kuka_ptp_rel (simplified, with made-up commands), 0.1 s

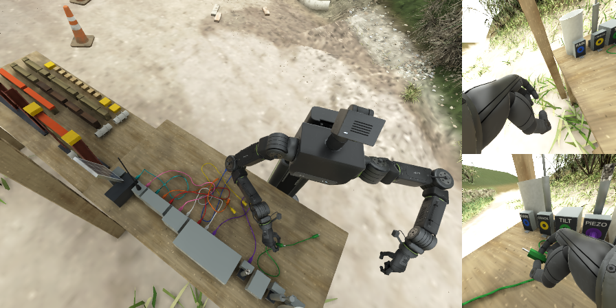R joints -7 35 -24 128 29 -44 62, 408 -68 68, 7 76 -64, 100 -10 0, 2, tips 14 28 89, 16 49 92, 5 38 53, -8 36 47, -18 35 42. L joints 107 105 -115 129 80 -47 26, 388 350 173, -2 -26 -97, -100 9 0, 15, tips 14 -20 90, 14 -59 91, 5 -36 62, -8 -34 55, -18 -33 50. Torso joints 752. Base. Camera 664 -350 1182, -53 -5 -85, -24 97 9

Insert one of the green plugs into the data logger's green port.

R: PTP_REL {A1 -0.54, A2 -2.77, A3 -0.58, A4 0.53, A5 -5.97, A6 -3.41, A7 1.05}
R: GRIP(0.0)
L: GRIP(15.5)
